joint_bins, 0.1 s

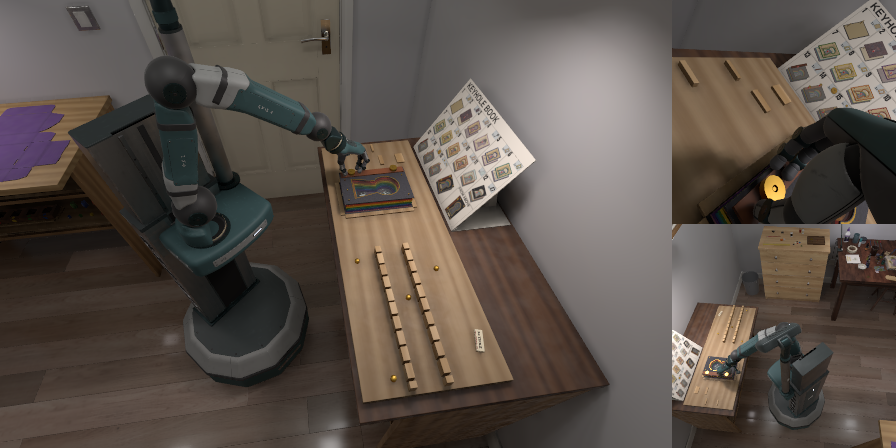R joints -63 5 123 14 -2, 269 439 86, 3 0 -100, 43 90 1, 32, tips 16 23 125, 24 70 126, 6 70 126. Torso joints 486. Base. Camera 755 -225 811, -41 48 -77, 78 63 -2

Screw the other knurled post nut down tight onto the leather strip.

127 128 128 128 121 94 128 128 128 128 128 128 128 128 128 128 128 128 128
